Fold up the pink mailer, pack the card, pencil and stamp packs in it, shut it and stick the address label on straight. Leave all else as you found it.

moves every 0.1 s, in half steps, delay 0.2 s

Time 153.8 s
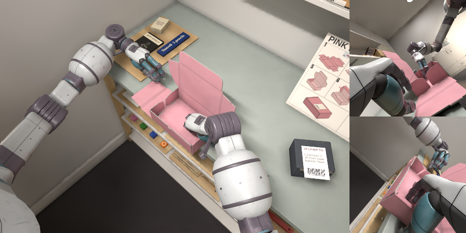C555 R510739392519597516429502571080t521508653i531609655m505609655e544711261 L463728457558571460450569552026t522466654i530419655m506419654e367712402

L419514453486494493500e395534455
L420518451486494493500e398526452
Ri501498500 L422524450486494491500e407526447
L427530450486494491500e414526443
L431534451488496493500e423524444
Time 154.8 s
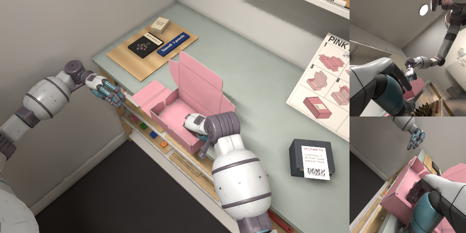C555 R510739392519597516429503571080t521508653i530608654m505609655e544711261 L426737433570555455455583532025t522465654i530419655m506419654e319728377

hold
hold
hold
Ri502498501
R503522499 L500520504
R503524499 L499550508500502500500
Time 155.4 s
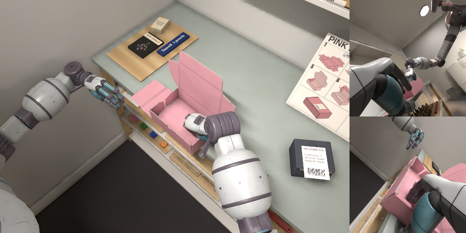C555 R510739392519597516429503571080t521508653i530608654m505609655e544711261 L425737432570555454455584531025t522465654i530419655m506419654e318728376

R503526499 L500580511
R503528499 L501596513500502500500e540524502
L507588515e540518506
L516562521e542510513
L531538533
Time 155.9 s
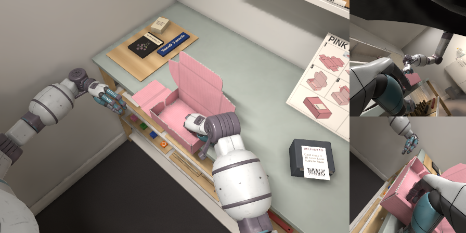C555 R510739391519597516429502571080t521508653i530608655m505609655e544711261 L425752434570554453456584532025t522465654i530419655m506419654e325733376

L550518550
L555496542
R504528501 L544468508
L526450488
R503528499 L509446493e470488500
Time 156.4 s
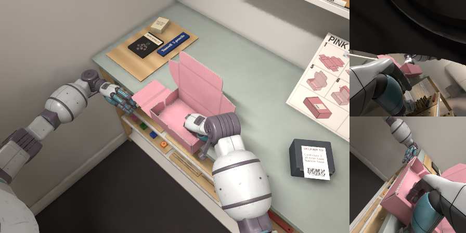C555 R510739391518597516429502571080t521508653i530608655m505609655e544711261 L434760442570554453456584531025t521465654i530419655m506419654e342734383

L502444501e473484505
Ri502499500 L503442499e477486504
L508436496m500500501e480486503
L514434492503502499500e485486505
L521440491e493488508
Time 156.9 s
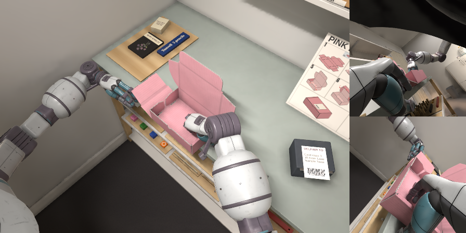C555 R510739392518597516429501571080t521508653i530608655m505609655e544711261 L437745440569555453455583532025t521465654i530419655m506419654e336731383

L528448493504504500500e502488511
L538454495504504500500e513488516
L548458492504504501500m501499500e522492515
L553460490504504501500e529494515
Ri502499501 L558466487504504500500e531496514
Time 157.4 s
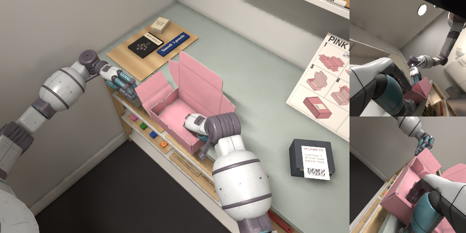C555 R510739392518597516429502571080t521508653i530608654m505609655e544711261 L443729438568557454456582536025t521465654i530419655m506420655e335727386

L561472484506504500500
L562480482506502500500
L550486486504502500500m499499500
L525498494
Ri503499501 Li500499500
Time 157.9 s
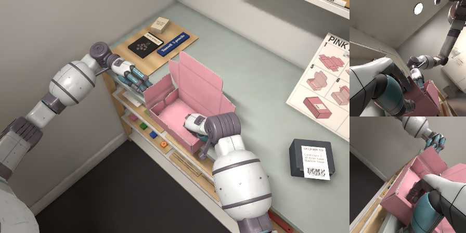C555 R510739392518597516429502571080t521508653i530608654m505609655e544711261 L458719433566560454457580542025t521465654i530420655m507420655e344726390

hold
hold
hold
Li500498500
Ri502499501
hold
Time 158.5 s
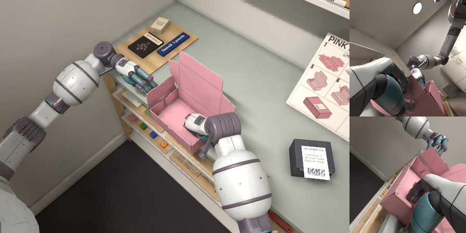C555 R510739392518597516429501571080t521508653i530608655m505609655e544711261 L461719432566560454457579543025t521465654i530420654m506419655e346726390

hold
L516502491503500503500t500503500i500495500m500497500
L530502481507502509500t500504500i500493500m500496500
L535500479512502513500
L535500481516500514500i499495501
Ri502500500 L532502484521500518500i499496501e499468521
L530506488523500523500
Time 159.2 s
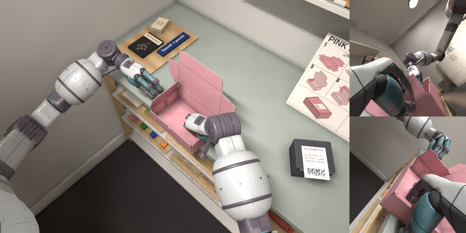C555 R510739392518597516429501571080t521508653i530608655m505609655e544711261 L466718428561567458453573549033t521469654i530416654m506415655e347725391

L526512493523500523500
L522520498523500523500
L518526504524500522500i501499500
L514528507522500521500t500497500i501501500m500502500
L515524506522498521500t500496500i501506500m500504500
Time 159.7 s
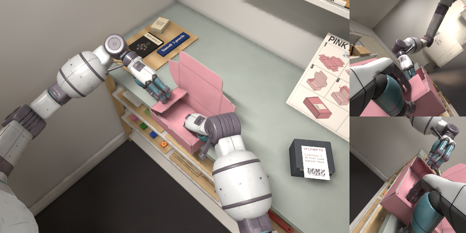C555 R510739391519597516429502571080t521508653i530608654m505609655e544711261 L472721426544586475440550563035t521469654i529412655m506415655e348717397

L514518503520498520500i500506500
L515516501520500520500i500506500
L515520501520500522500t500497499i500502499
L516524502514500524500t500493498i500503499m500502499
L516530504513502524500
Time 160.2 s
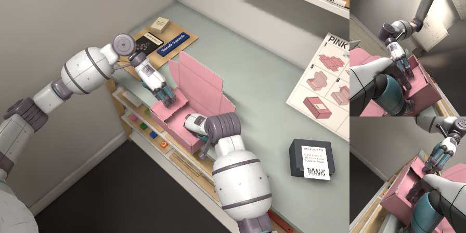C555 R510739391519597516429502571080t521508653i530608654m505609655e544711261 L475727427527596493433524570027t521465654i530417655m506418654e352711401

L512538507508502520500
L510542508503500516500e521494506
Ri502499501 L507534511501500513500i500502500
L504524512501500509500t501494499
L502518511501500509500t501494499i500503499m500502500
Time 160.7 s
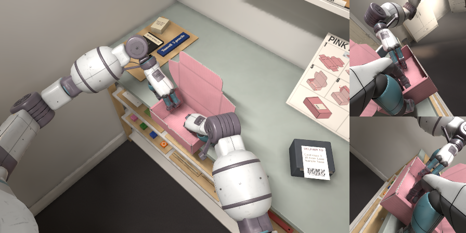C555 R510739391519597516429502571080t521508653i530608654m505609655e544711261 L476734428509600501430506572023t521462652i530419654m506419654e359707404

L500516511501500509500t500494499i499504499m500503500
Li499506498m500505499
Lt500494499
Lt500493498i500507498
Lt500492498i500507498
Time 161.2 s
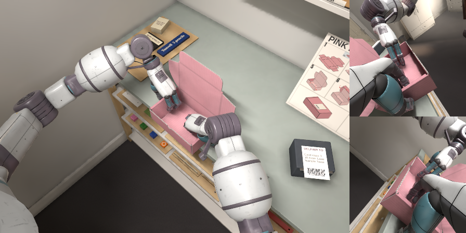C555 R510739391519597516430502571081t521508653i529609655m505609655e544711261 L477735429503600502431501572020t522459652i530419654m506419654e362706405

Ri503498501 Li500508498m501506498
Lt500491497i500509498
Ri503497500 Lt500490497
Lt500489497i500509498m500506499
Li499510498
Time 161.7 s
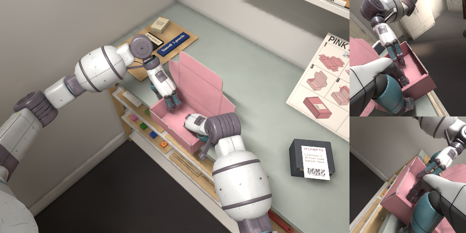C555 R510739391519597516430501571080t521508653i530609655m505609655e544711261 L476735429503600502431501572019t522458652i530419654m506419653e362706405

Lt500488496i499511497m500507498
Lt501487496
hold
Lt501485495i500512496m500508498
hold
Lt501483494i500513496
hold
Ri503497501 L500516506
L500520506t501481494i499515496m500509498
hold
Ri503496501 L501518509t501479493i499516495m501510497
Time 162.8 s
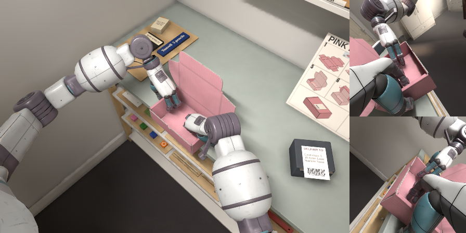C555 R510739391519597516430502571080t521508653i530609654m505609655e544711261 L476735429504600502431501572018t522458652i530420653m506420653e362706405

L501514509
L501512509t502478492i500517495
L502508507t502477491i500517494
L500504506
Lt502475490i499518493m500511496
hold
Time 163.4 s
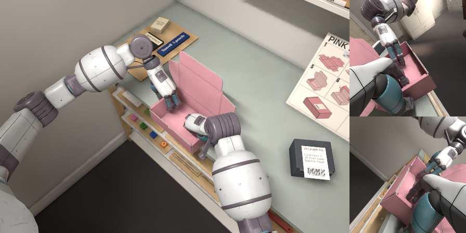C555 R510739391519597516430502571080t521508653i530608655m505609655e544711261 L476735429503600502431501572017t522458652i530420654m506420654e362706405

Lt502474490i499518494
Ri502497501 L502502505t502474489i499518494m500510497
L505504504t502474490i500517495m500509498
L506508500t503475490i500515495m500507498
Ri502499501 L506510500t502477491i500513495m500506498
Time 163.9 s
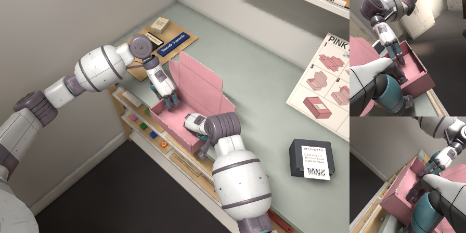C555 R510739392518597516429501571079t521508653i530607655m505609655e544711261 L476736430503600502430501572004t522452650i529428651m506427651e362706405

L506512502t501481493i499510497m500505499
Lt501487495i500506498m500502500
Ri502499500 Lt500492498i500503500m500500501
Lt500496499i500501500m500499501
Lt499499500i500499500m500498501
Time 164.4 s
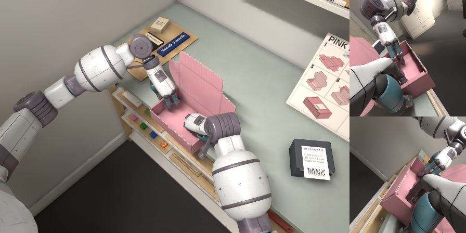C555 R510739392519597516430502571080t521508653i530607655m505609655e544711261 L476736430503600502430501572004t522453651i529428652m506428652e362706405

Lt499501501i500497501
Lt499502501i500496501m500498501
Lt499500501i500499501m500500501
R503520499 Lt501500500i500498501m500499501
R503502499 Lt500506500i500494501m500494500
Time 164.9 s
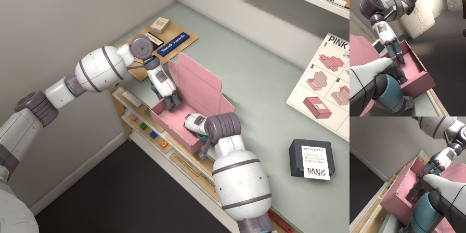C555 R510739392518597516429501571080t521508653i530608655m505609655e544711261 L476737430503600502430500572010t521456652i530425653m506425654e362707405

R510492502i503499500 L505504504503500499500t500515500i500487501m500487500
R525492503498500495500i502498500 L512504509509500493500t500518500i500486500m500485500
R537496503i500499500 L517500513515500488500
R541500504501502498500i498501500 L517500513517502487500t500507500
R540500506503502499500 L517502513518502485500
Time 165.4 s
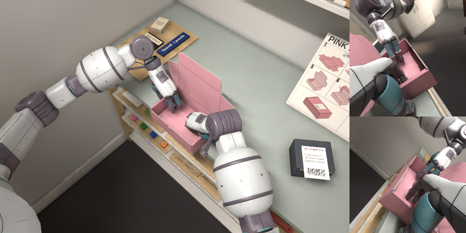C555 R512738392521597514430505571080t521508653i532607655m505609655e544709262 L478738432505600505430500572034t521469653i530414655m506414654e362707404

R542500507503502499500i498501500 L518504515518500485500
R542500513503500499500 L522502521515500488500
R543500527 L533500533
R545502540 L542502541501498498500
R546502549 L545502544
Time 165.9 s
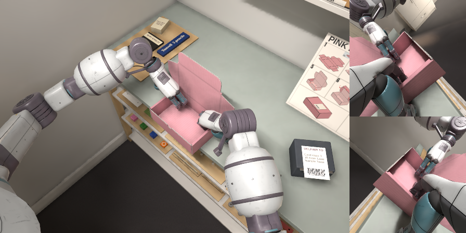C555 R524738394522596516430504572080t521508653i530608655m505609655e545708261 L483737436517596520431497572046t521476653i530409654m506409655e361708404

R547502547 L544502544
R545500546501498498500 L542500543502498501500
R539500540e493476538 L537500537
R528500527 L528500527
R509482512 L513500511t500503500i500496500m500497500
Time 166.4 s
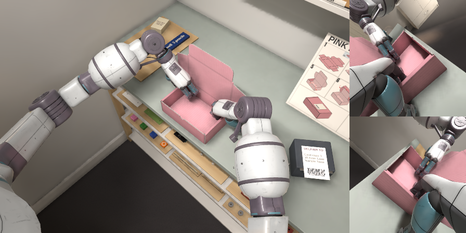C555 R536738406521596516430504571080t521508653i530608655m505609655e542704272 L495738448517596520430497571046t521476653i530409654m506409655e377706405

R480446491 L495500490502498501500t500506500i500492500m500492500e487498501
R466422477502500501500 L484500473t500510500i500489500m500490500e470502502
R469422474503502503500 L482500468499500502500t500511500i500485500m500489500
R484446473505504510500t501504501i500498500m500497500 L484502468499500502500t500511500i500488500m500490500
R510468472510508519500t500508501i500494500m500493500 L485504471499500502500i500493500
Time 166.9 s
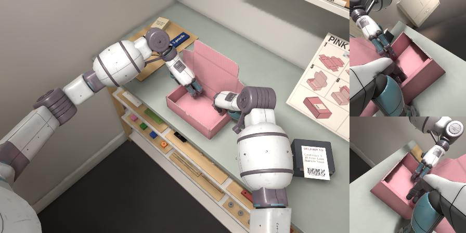C555 R536728408522596517429504571080t521508653i530608655m505609655e544698274 L497737449516596521429496570058t521481653i530402654m506402655e379705405

R527484472514510524500t500511500i500491500m500490500 L483504470i500498500
R536492471517510528500t500510500i500489500m500489500 L484502468499500504500
R536496473519512530500t500509500i500489500m500489500 L486508476
R539498474519512530500t500502500i500495500m500495500 L491520488
R539498476519512528500t500502500i500495500m500496500 L497532497
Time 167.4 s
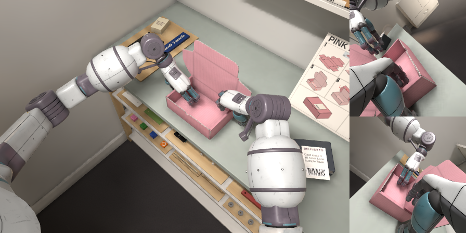C555 R538718400507596526436484575061t521518653i530599655m505599655e547703263 L493737441514597521429495570079t521492653i529392654m506392655e371707405

R539498476519512528500t500503500 L500544500i503500501
R541500477519512530500t500499500i500499500m500499500 L499550502
R542502477519512530500t500506499i500496499m500497499e491540456 Li504499501
R539506482516512525500t500502500i500500499m500499500 L501548503
R530506488512508519500t500502500
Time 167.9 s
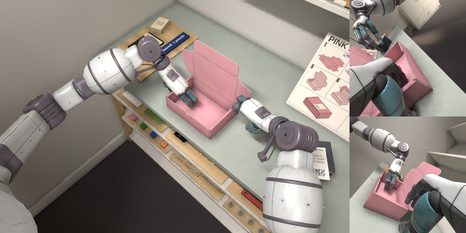C555 R547716394485589543453455576048t521523654i530591655m505592655e545715250 L492738439518597519429499570079t521492653i526393654m506392655e369709404

R519506494508504514500i500502500m500501500 Li505498502
R511506500 Li506498502
hold
Li507497501
Li507497501
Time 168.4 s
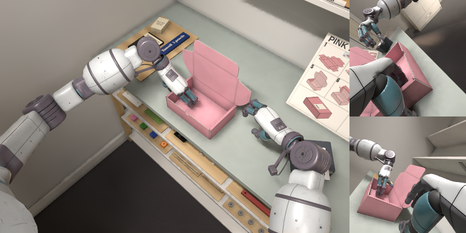C555 R552715390475581553465441573046t521525653i530591654m505591654e543721244 L492738439519597517429502570079t521492653i527393654m506392655e369710403

Li508497501
hold
R504506508 Li508497501
R505508510 Li509497501
R505508508
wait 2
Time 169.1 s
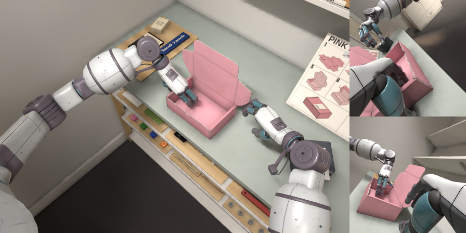C555 R553715390475581553465441573046t521525653i530591654m505591654e543721244 L492738439519597517428502570079t521492653i529393655m506392655e369710403

R509506510
R536514537 Li508496501
R562520563500498500500 Li509496501
R562516570
R545510563498500499500
R512504560 Li508496501
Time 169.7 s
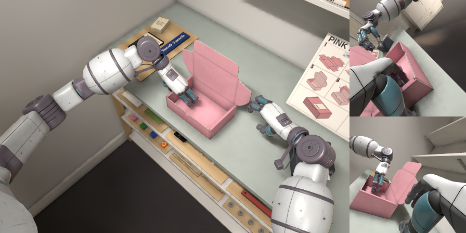C555 R559717397474581553465441573046t521525653i530591654m505591654e542718253 L492738439519597517428502569079t521492653i529393655m506392655e369710403

R480504554e493484538
R465504521499500497500
R465502481499496497500 Li508495500
R465506457496490499500
R460506458495484496500i500500501
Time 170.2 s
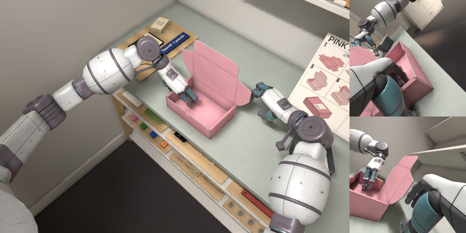C555 R560717409474581552464442573046t521525653i530591654m505591654e540713266 L492738440519597517428502569079t521492653i530392655m506392655e369709403

R453508470498484489500
R446508484502486482500
R447502504504488478500i501500500
R454492521505488476500e505488510
R461484530500488477500
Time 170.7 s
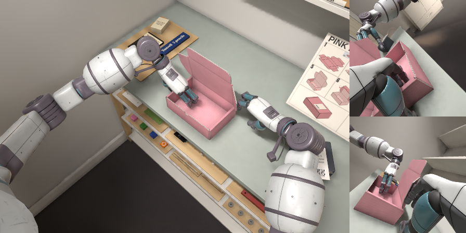C555 R548718399477584549451447569046t521525653i529591655m505591654e542717256 L492738440519597517428502569079t521492653i530392654m506392655e369709403

R469480533494490475500i501501500 Li507495501
R470474547486492476500
R473474561480496478500m501506502
R489480571483500483500m501506502
R503492567487500489500
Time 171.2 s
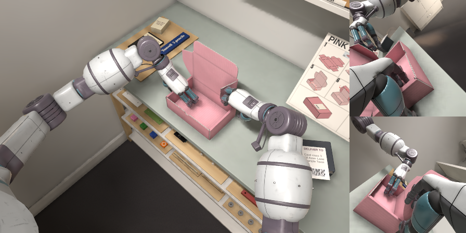C555 R538713406493589545434462565044t521525653i530591655m506587653e543710264 L492738439519597517428502569079t521492653i530393655m506392655e369710403

R508500541494500493500m500504501
R506504517m499503500
hold
hold
hold
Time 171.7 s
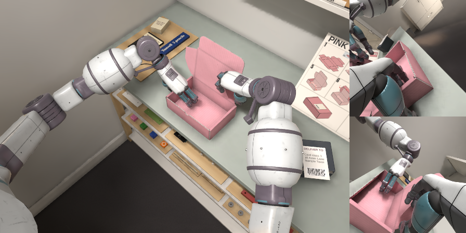C555 R536710417501593537431474567046t521525653i530591655m507593655e541699278 L492738440519597517428502569080t521492653i530391655m506392655e369710403

Rm499500500
Rm499500500
R504506501m499499500 Li506496500
R501508479503500503500
R501512458505500508500
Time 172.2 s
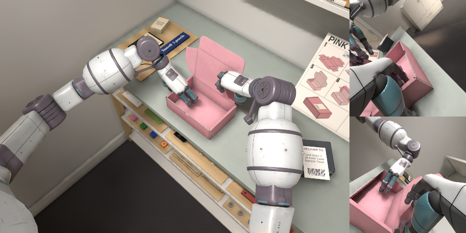C555 R536709417501593537431474567047t521525653i530591655m506593655e541699278 L492738440519597517428502569079t521492653i530392655m506392655e369710403

R511522447512500515500m500499500
R521530448515500518500m500499500e505558427
R531538456513504522500m500499500e500554436
R535536468512506526500m500499500e492548452
R534532478506506525500
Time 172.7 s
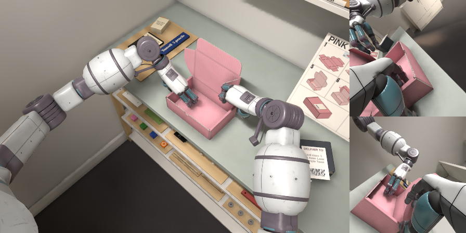C555 R538713405492589546434461565046t521525653i530591655m505592655e543709264 L492738439519597517428502569079t521492653i530392654m506392655e369710403

R532526482499506521500
R522516493498504512500
R508510501 Li507497501
hold
hold
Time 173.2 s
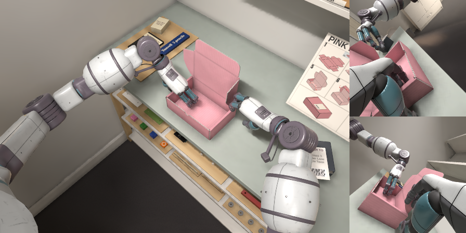C555 R544717399480585549445448566046t521525653i530591655m505591655e542717256 L492738439519597517428502569079t521492653i530392654m506392655e369710403

R544502480495508513500
R575500464494514523500
R548504490496510518500
R495512530498502506500
R462512533501496492500
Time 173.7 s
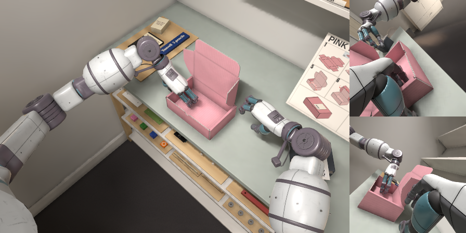C555 R553717394474584549455445571046t521525653i530591655m505591655e543717253 L492738439519597517428502569079t521492653i530392654m506392655e369710403

R455508513502494484500e503502492
R458500510503492480500
R463492520506490479500
R464486529500490477500
R468484535493492474500
